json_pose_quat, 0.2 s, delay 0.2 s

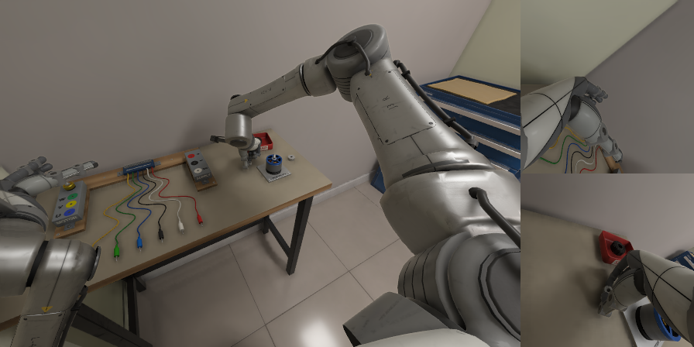R 715 -286 2, 0 0 -100, 72 -70 0, 5, tips 17 36 122, 19 66 122, 7 47 76, -11 43 68. L 616 172 238, 81 -58 -9, -57 -81 15, 104, tips 9 10 133, 25 -112 135, 7 -113 135, -11 -113 131. Base. Head -27 41. Camera 130 -39 510, 67 -34 -66, -45 -89 0
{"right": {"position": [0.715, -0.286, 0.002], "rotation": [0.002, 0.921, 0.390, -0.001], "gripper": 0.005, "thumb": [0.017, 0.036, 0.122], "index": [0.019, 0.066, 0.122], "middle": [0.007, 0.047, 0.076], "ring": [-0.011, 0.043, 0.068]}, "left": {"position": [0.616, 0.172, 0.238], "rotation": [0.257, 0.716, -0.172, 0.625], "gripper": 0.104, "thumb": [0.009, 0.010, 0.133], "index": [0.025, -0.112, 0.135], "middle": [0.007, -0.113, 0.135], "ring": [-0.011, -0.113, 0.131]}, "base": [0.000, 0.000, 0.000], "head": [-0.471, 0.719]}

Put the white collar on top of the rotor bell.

{"right": {"position": [0.715, -0.286, 0.006], "gripper": 0.000, "thumb": [0.017, 0.039, 0.121], "index": [0.019, 0.063, 0.122], "middle": [0.007, 0.047, 0.072], "ring": [-0.011, 0.044, 0.064]}, "left": {"position": [0.616, 0.171, 0.238], "rotation": [0.257, 0.716, -0.172, 0.626]}}
